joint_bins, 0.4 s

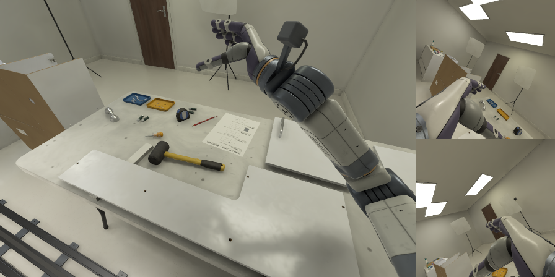R joints 62 30 -39 123 20 -50 104, 554 2 472, 39 91 -13, 82 -27 51, 96, tips 15 -12 123, 21 106 124, 4 106 125, -13 107 122, -28 104 102. L joints 5 37 80 126 82 -88 50, 336 517 383, 79 -55 -27, -61 -73 -30, 96, tips 15 12 123, 21 -106 124, 4 -106 125, -13 -107 122, -28 -104 102. Torso joints 585. Base. Head 1 41. Camera 134 1 565, 75 1 -66, 1 -100 0

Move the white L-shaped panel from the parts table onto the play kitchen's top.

71 158 170 125 122 192 78 255 128 128 128 128 128 128 128 128 128 128 128 128 128 128 128 128 128 128 128 128 128 128 255 128 128 128 128 128 128 128 128 128 128 128 128 128 128 128 128 128 128 128 128 128
